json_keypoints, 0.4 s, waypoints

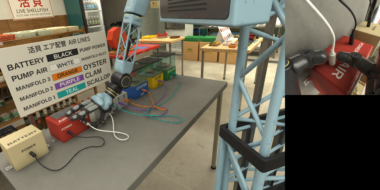R 453 522 42, -29 75 -60, -32 51 80, 15, tips 0 -21 156, 30 106 172, 0 17 160, -30 97 175. Base. Camera -368 440 517, 89 -22 -41, -28 -96 -8
{"arm": {"points": [488.6, 432.6, 114.0, 459.0, 513.1, 28.2, 447.8, 531.1, 56.2], "thumb": [0.0, -21.0, 155.6], "index": [30.3, 105.6, 171.8], "middle": [0.0, 17.3, 159.6], "ring": [-30.3, 96.7, 175.3]}, "base": [0.0, 0.0, 0.000]}

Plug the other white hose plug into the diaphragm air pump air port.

{"arm": {"points": [486.4, 417.9, 122.6, 456.4, 496.6, 34.8, 443.6, 517.1, 66.6], "thumb": [0.0, -23.0, 157.6], "index": [30.3, 118.8, 162.2], "middle": [0.0, 21.1, 159.6], "ring": [-30.3, 123.8, 157.9]}, "base": [-0.1, 0.0, 0.000]}
